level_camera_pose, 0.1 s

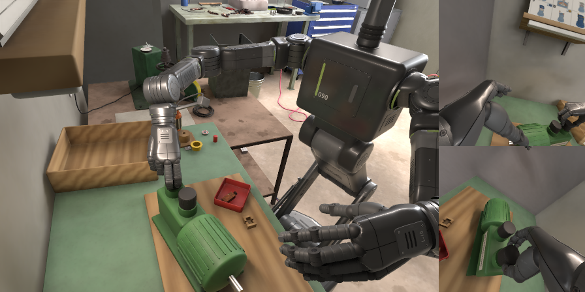R -93 488 505, 0 100 0, 16 0 -99, 36, tips 15 21 124, 24 72 125, 6 72 125, -10 40 59, -21 40 53. L 150 320 243, -64 58 51, 72 20 67, 96, tips 15 12 123, 21 -106 124, 4 -106 125, -13 -107 122, -28 -104 102. Base. Camera 670, 3 60 80, 100 -6 0
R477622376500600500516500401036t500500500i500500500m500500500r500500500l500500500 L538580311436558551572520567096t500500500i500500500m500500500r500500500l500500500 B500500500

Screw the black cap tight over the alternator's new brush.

R477622376500600500476500403021t502518496i498490498m500492498r500501499l500501499
